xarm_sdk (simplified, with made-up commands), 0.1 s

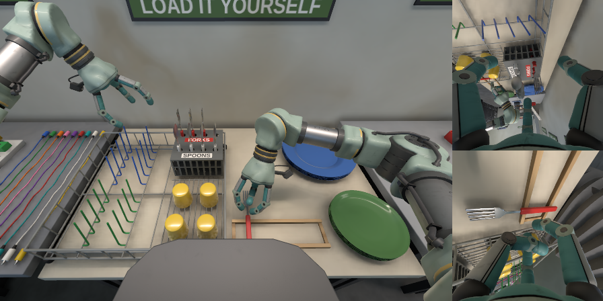R 373 -63 825, -47 24 -85, -81 27 52, 24, tips 0 26 112, 15 9 146, -15 9 146. L 595 278 1009, 8 -42 -90, 90 42 -11, 109, tips 0 63 146, 54 -31 147, -54 -31 147. Base. Head 0 46. Camera 107 1 1330, 69 0 -72, 0 -100 0
right.set_servo_cartesian([372.9, -62.7, 825.2, 148.6, 4.0, -110.8])
right.set_gripper_position(146)
right.move_thumb(0.0, 25.8, 111.6)
right.move_index(14.9, 8.7, 146.2)
right.move_middle(-15.4, 8.6, 146.4)
left.set_servo_cartesian([594.7, 278.2, 1009.3, -172.9, 24.5, 117.7])
left.set_gripper_position(652)
left.move_thumb(0.0, 62.8, 146.5)
left.move_index(53.8, -31.1, 146.8)
left.move_middle(-54.1, -31.3, 146.5)
base.move(0.0, 0.0, 0.0)
head.move(0.0, 45.7)

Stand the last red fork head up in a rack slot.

right.set_servo_cartesian([385.2, -63.6, 824.5, 152.8, 0.7, -91.2])
right.set_gripper_position(145)
right.move_thumb(0.0, 25.8, 110.6)
right.move_index(15.6, 8.6, 146.0)
right.move_middle(-16.1, 8.6, 146.2)
left.set_servo_cartesian([594.5, 278.4, 1009.3, -172.9, 24.5, 117.7])
left.set_gripper_position(655)
left.move_thumb(0.0, 62.7, 146.4)
left.move_index(53.4, -30.7, 146.8)
left.move_middle(-54.4, -31.7, 146.5)
base.move(0.0, 0.1, 0.0)
